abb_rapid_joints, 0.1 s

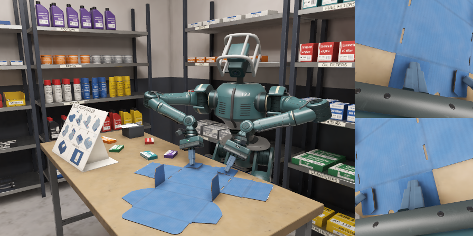R joints 95 44 -113 125 -133 54 103, 452 -92 823, 51 29 -81, 0 -94 -34, 0. L joints 95 42 -112 125 -133 56 105, 452 84 824, 51 -27 -82, 1 -95 32, 0. Torso joints 298. Base. Camera 1593 477 1303, -85 -48 -20, -49 87 -1
T_ROB_R: MoveAbsJ [95.0,44.0,-112.6,124.9,-132.7,53.6,102.9], vmax, fine, tool0;
T_ROB_R: g_MoveTo 0.0;
T_ROB_L: MoveAbsJ [95.3,41.5,-112.5,124.5,-132.8,55.9,105.4], vmax, fine, tool0;
T_ROB_L: g_MoveTo 0.0;
Set_torso [297.5];
Set_base [0.0,0.0,0.0];

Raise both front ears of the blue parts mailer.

T_ROB_R: MoveAbsJ [94.5,43.6,-112.9,124.1,-132.6,53.1,102.7], vmax, fine, tool0;
T_ROB_R: g_MoveTo 0.3;
T_ROB_L: MoveAbsJ [94.3,41.1,-112.6,123.9,-133.7,55.5,105.6], vmax, fine, tool0;
Set_base [0.1,0.0,0.0];
